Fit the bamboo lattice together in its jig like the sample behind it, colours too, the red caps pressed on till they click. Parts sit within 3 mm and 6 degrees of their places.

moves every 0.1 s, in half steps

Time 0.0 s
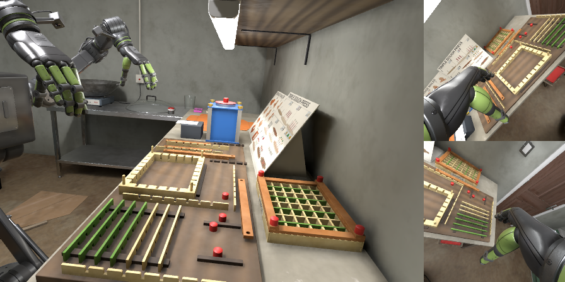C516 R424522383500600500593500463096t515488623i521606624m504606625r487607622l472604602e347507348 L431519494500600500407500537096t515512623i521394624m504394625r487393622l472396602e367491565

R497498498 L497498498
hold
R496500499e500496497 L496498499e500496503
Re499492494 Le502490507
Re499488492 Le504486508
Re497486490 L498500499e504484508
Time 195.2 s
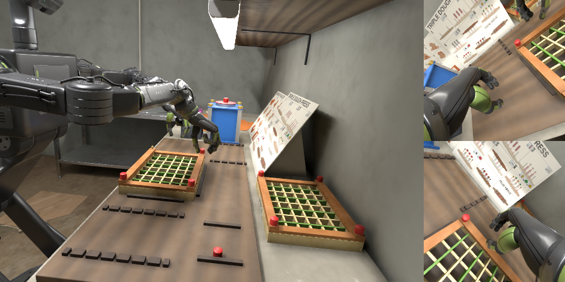C516 R498568464500600501597499525027t515526624i524567626m506567625r490541564l478539558e434521390 L468570522500600499400500507033t515477624i524429626m506429626r490460566l479461559e402521589

R508506368500502500500l500500502e471504408
R510504369500504500500e465502413
R508506368e463504422
R509506367500502500500e457506425
R511508368500504500500e459508436
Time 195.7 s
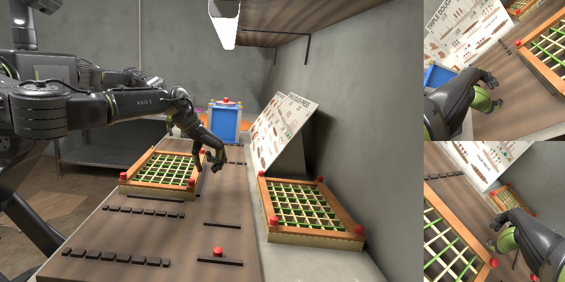C516 R502570428501600501597499522027t515526624i524567626m506567625r490541566l478539560e423522366 L468570522500600499400500507033t515477624i524429626m506429626r490460566l479461559e402521589

R509510367e458508443
R509514367500502500500e459506449
R510520369500502500500e464506458
R510520369e468508467
R510516372500502500500e470508473
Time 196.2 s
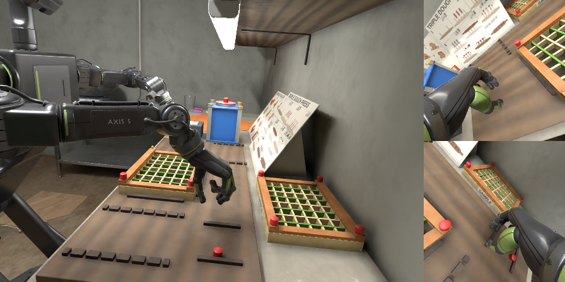C516 R505574395500600501598500520027t515526624i524567626m506567625r490541566l478539560e412524352 L468570522500600499400500507033t515477624i524429626m506429626r490460566l479461559e402520589

R508518381500504500500e482510483
R507516395e487508490
R506512415
R503508438
R500504464
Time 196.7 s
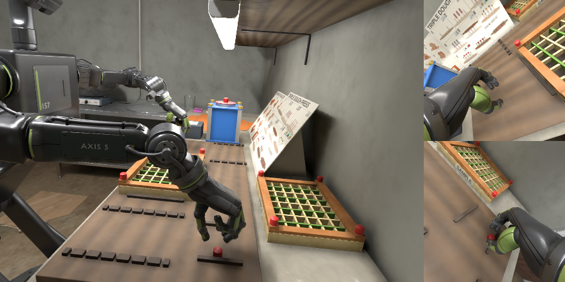C516 R508579365500600501598500518027t515526624i524567626m506567625r490541566l478539560e408527349 L468570522500600499400500507033t515477624i524429626m506429626r490460566l479461559e402521589

R500502484500502500500
R498500496
hold
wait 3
R500498503
hold
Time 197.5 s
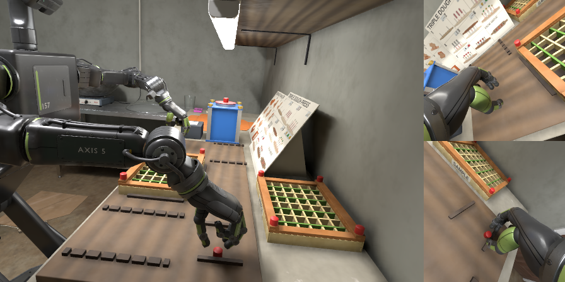C516 R508580363500600501598500518027t515526624i524567626m506567625r490541566l478539560e408527350 L468570522500600499400500507033t515477624i524429626m506429626r490460566l479461559e402521589

hold
hold
R499510502
R502524501
R500528500
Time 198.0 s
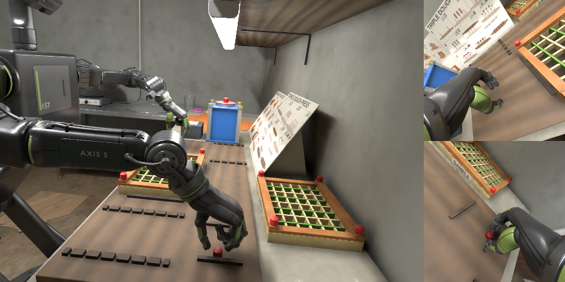C516 R508583363500600501598500517027t515526624i524567626m506567625r490541566l478539560e409528350 L468570522500600499400500507033t515477624i524429626m506429626r490460566l479461559e402521589

R498520499
R497510500
R497502500
Rt499500500
hold
Rt499504500i500495500m500495500
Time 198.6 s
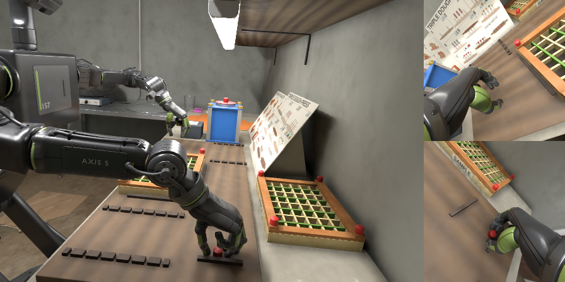C516 R509586363500600501598500517026t516526624i524567626m506567625r490541566l478539560e409530351 L468570522500600499400500507033t515477624i524429626m506429626r490460566l479461559e402521589

hold
Rt499504500i500494500m500495500
Rt499504500i500494500m500495500
Ri500494500m500495500
Rt500501500i500494500m500494500
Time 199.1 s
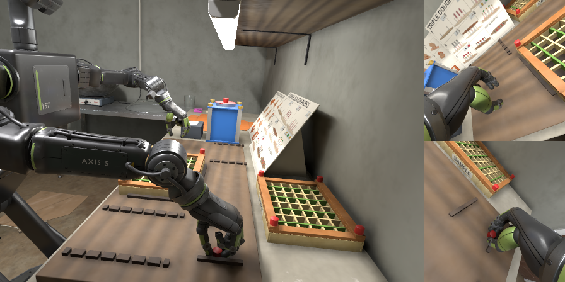C516 R509586363500600501598500518013t515531625i524558626m507560626r490541566l478539560e409530351 L468570522500600499400500507033t515477624i524429626m506429626r490460566l479461559e402521589

Rt500503499i499498499m500498499
Rt501508498i499497498m500498498r500500499l501500498
Rt501513496i499496498m499496497r500500497
Rl501501497
Rt501509498r500500497
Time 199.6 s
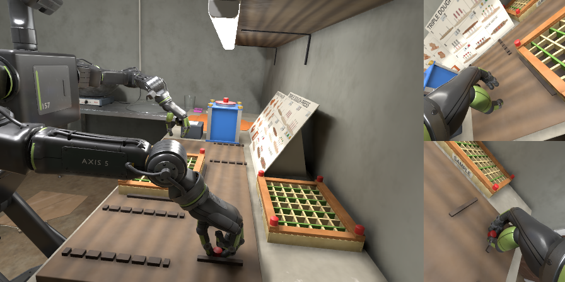C516 R509586363500600501598500518011t515533624i524558626m506559625r490541563l479540557e409530351 L468570522500600499400500507033t515477624i524429626m506429626r490460566l479461559e402521589

Rr500500497l501500498
Rl500500498
R498500499r500500497l500500498
R498498499
R497492500t501509497r499501497l500501498
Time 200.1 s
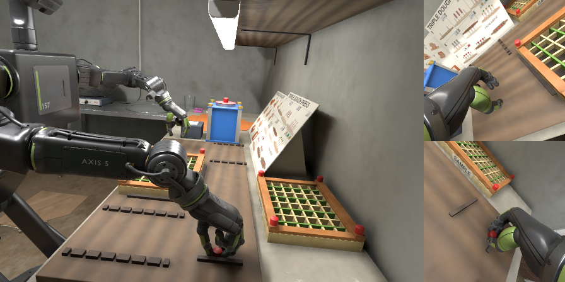C516 R509586363500600501598500518011t515532624i524558625m506559625r491541559l479540554e409530351 L468570522500600499400500507033t515477624i524429626m506429626r490460566l479461559e402521589

R497484500t501510497l500501498
R498472499i499495498l500501498
R499464502m500495498r500501498l500501498
R499474502
hold
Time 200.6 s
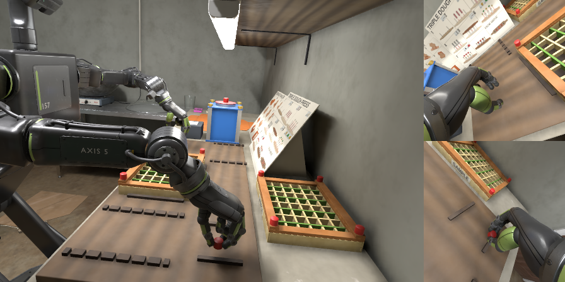C516 R509580363500600501598500518011t515532624i524558625m506559625r490542556l478542551e409527350 L468570522500600499400500507033t515477624i524429626m506429626r490460566l479461559e402521589

hold
hold
R488492521 L499496514
R477484545 L501494531
R464476568498498499500 L501494547
R456472587e482482483 L502496555
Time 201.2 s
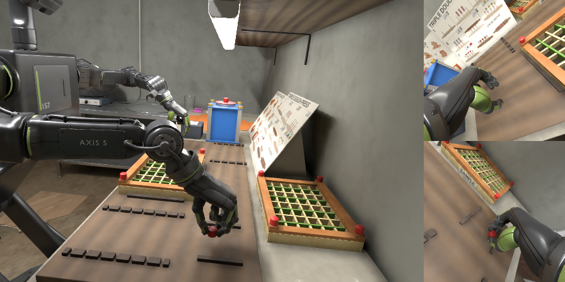C516 R504577372501600501598499518011t515532624i524557625m506559625r490542556l478542551e406526347 L468570528500600499400500507033t515477624i524429626m506429626r490460566l479461559e397520591

R453468601500498500500e490478490 L503500551
R451466607 L500502538
R449468608500498503500 L500502523
R448468607 L500498510
R448472610500498500500
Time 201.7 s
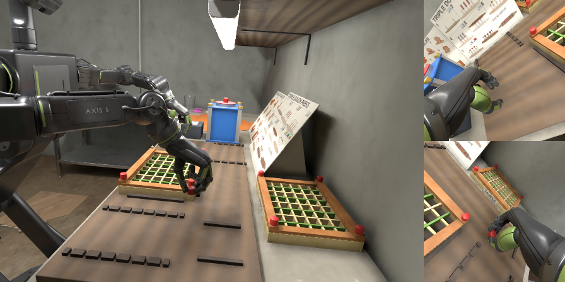C516 R491569401500600500598500520011t515532624i524557625m506559625r490542556l478542551e406522347 L469570537500600499400500507033t515477624i524429626m506429626r490460566l479461559e391519593

R448478610e527492521
R445488610502496501500e533494529 L498498499
R445496610e542498541
R447500611e547502550
R447502611500498500500e549504557
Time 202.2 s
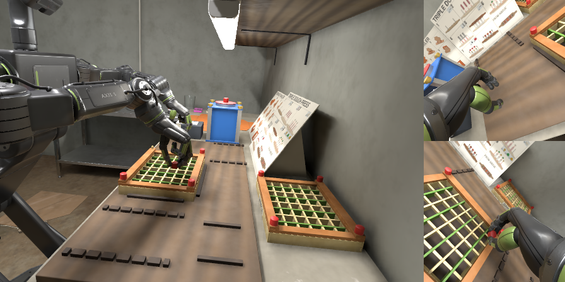C516 R476566432500600500598500522011t515532624i524557625m506559625r490542556l478542551e416521357 L469570537500600499400500507033t515477624i524429626m506429626r490460566l479461559e391519593

R447502611
R445500610502498501500
R445500610502496501500
R447500608t500510497r500501500e544502592
R447500611500498500500e541498602
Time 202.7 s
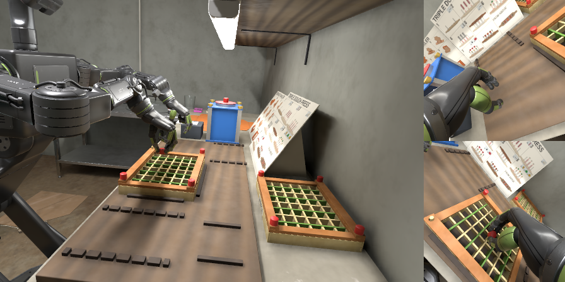C516 R461567463500600500597500524011t515532624i524557625m506559625r490542556l478542551e430523378 L469570537500600499400500507033t515477624i524429626m506429626r490460566l479461559e391519593

R448500607e533500606
R450502598500498500500t500509498i499496499e523504603
R456500587t500507498i499497499m500496499e515502594
R465506569501498498500
R474512548t501507498
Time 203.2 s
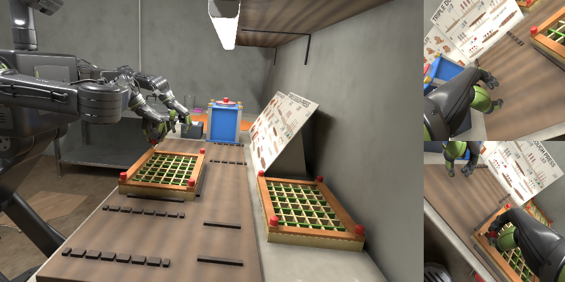C516 R449568489500600500597500526012t514532624i524558625m506560626r490543556l478542551e435523404 L469570537500600499400500507033t515477624i524429626m506429626r490460566l479461559e391519593

R484510526m500496498
R493506509
R497502500
hold
R498498499
hold
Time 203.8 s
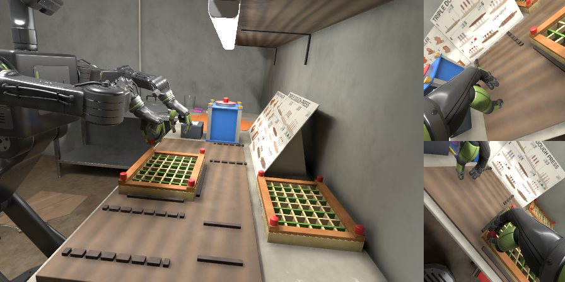C516 R447571493500600500597500526012t515532624i524558625m506560625r490543556l478542551e435525408 L469570537500600499400500507033t515477624i524429626m506429626r490460566l479461559e391519593

hold
hold
hold
R498498496
hold
hold
R497498498
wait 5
R500502497
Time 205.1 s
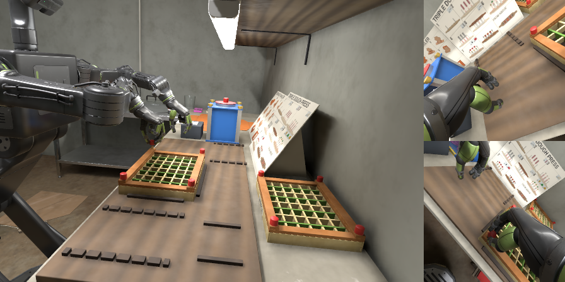C516 R447571492500600500597500526012t515532624i524558625m506560625r490543556l478542551e435525408 L469570537500600499400500507033t515477624i524429626m506429626r490460566l479461559e391519593

R500504497
R501506496
R501506496
R500508497
R498508499
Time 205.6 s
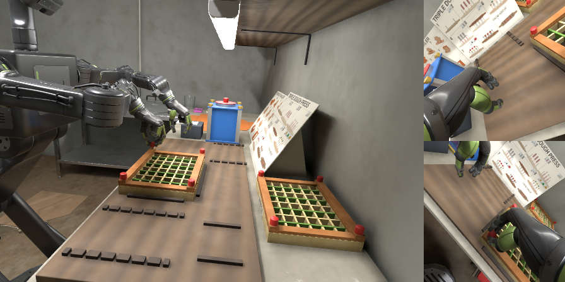C516 R448573492500600500597500526012t515532624i524558625m506560625r490543556l478542551e435526408 L469570537500600499400500507033t515477624i524429626m506429626r490460566l479461559e391519593

R497504498
Rt502508498
hold
hold
R498500499t501504499i500498499m500498499
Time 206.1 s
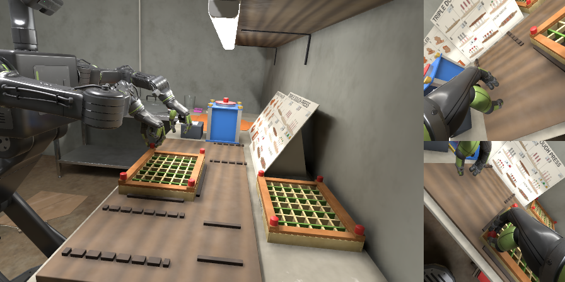C516 R448574492500600500597500526012t515532624i524558625m506559625r490543556l478542551e435527408 L469570537500600499400500507033t515477624i524429626m506429626r490460566l479461559e391519593

R498502499t499500500i500499500m500500501
R498502499t499498500i500502500m500502500
R498502499t500496500i500504500m500504500
Rt500492500i500511500m500510499r500499502l500499501
R497492498m500508500r500497503l500499503 L495496496500502500500
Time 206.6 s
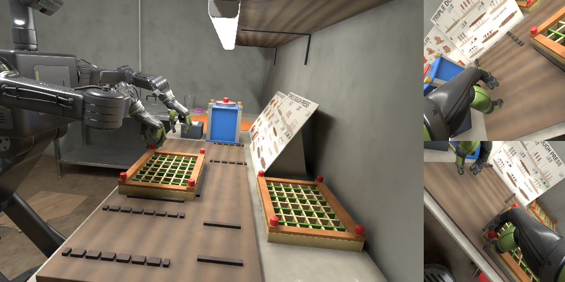C516 R448575492500600500597500526022t515527624i524563625m506565625r490542556l478541551e435527408 L469570537500600499400500507033t515477624i524429626m506429626r490460566l479461559e391519593

R497474498t500497500i500506500r500498506l500499503 L491494485500512497500
R497462495500498500500m500501500r500499504l501499505 L485490470498526493500
R495466478502490497500l500500503 L475486454494540488500
R493476454503482493500r500500502l500500503 L468482444491552485500
R493482425506472489500r500500502e487490398 L466480434490560484500
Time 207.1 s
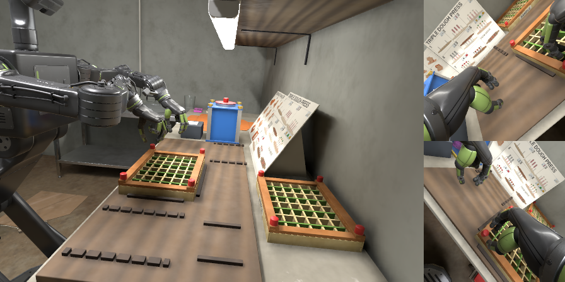C516 R447568487503600502595497533030t515524624i524569625m506569625r490540562l478540557e435524401 L464568528507600495407509536033t515477624i524429626m506429626r490460566l479461559e387518595

R489486404510462487500r500500502e470490358 L464482430487562484500
R486488389513456487500r500500502l501500501e443500334 L464486430484564488500
R486490384513452487500r500500502e413504323 L465492431483566489500
R487490382514450488500r500500502 L467496433482564491500
R487496385515452491500l500499501 L470500435482560493500
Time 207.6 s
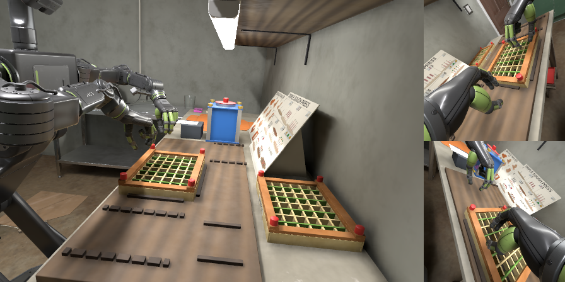C516 R445565458511598516572481567030t515524624i524569625m506569625r490540565l479540558e416523356 L455565508510596475445527579033t515477624i524429626m506429626r490460566l479461559e387519594

R491498406513462493500 L476500450487548494500
R495500429512472494500e416468438 L482500465490534497500
R495502439510474497500 L486500473490528500500e525512492
R496500441508476496500 L487498474490526500500e526508490
R498498442508478496500e441506471 L489496476493522499500
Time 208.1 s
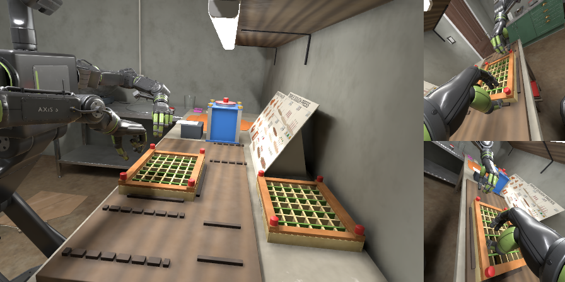C516 R443565438510595530549469582030t515524624i524569625m506569625r490540566l478539559e391517337 L451565498502593462475537590033t515477624i524429626m506429626r490460566l479461559e396522591

R495502442510476497500e445530476 L489500478496518499500
R494502444510476497500e453540485 L489500481496518499500
R492500445508476499500e460536489 L491498485496514499500
R493500448508476499500 L495498491497508500500
R494500462507482498500 L495500496
